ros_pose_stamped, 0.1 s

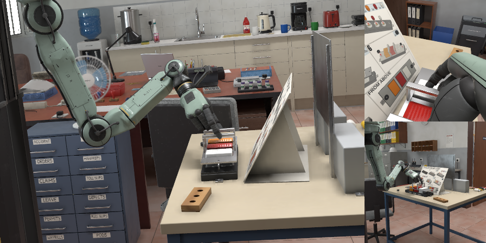R 604 28 120, 51 -1 -86, -3 -100 0, 55, tips 19 6 149, 19 106 150, 8 54 76, -13 52 68. Base. Camera 656 -1916 557, -8 98 -20, 99 7 -9
pose: {position: {x: 0.6041, y: 0.0284, z: 0.1205}, orientation: {x: 0.964, y: -0.013, z: 0.266, w: 0.003}}
gripper: {position: 0.0553}
thumb: {thumb_x: 0.0186, thumb_y: 0.0056, thumb_z: 0.1487}
index: {index_x: 0.0195, index_y: 0.1062, index_z: 0.1499}
middle: {middle_x: 0.0080, middle_y: 0.0539, middle_z: 0.0759}
ring: {ring_x: -0.0134, ring_y: 0.0521, ring_z: 0.0677}
base: {forward: 0.0000, left: 0.0000, turn_left: 0.000}

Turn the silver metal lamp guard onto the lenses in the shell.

pose: {position: {x: 0.6027, y: 0.0285, z: 0.1174}, orientation: {x: 0.964, y: -0.014, z: 0.267, w: 0.002}}
gripper: {position: 0.0397}
thumb: {thumb_x: 0.0207, thumb_y: 0.0366, thumb_z: 0.1457}
index: {index_x: 0.0220, index_y: 0.0772, index_z: 0.1478}
middle: {middle_x: 0.0080, middle_y: 0.0539, middle_z: 0.0758}
ring: {ring_x: -0.0134, ring_y: 0.0522, ring_z: 0.0677}
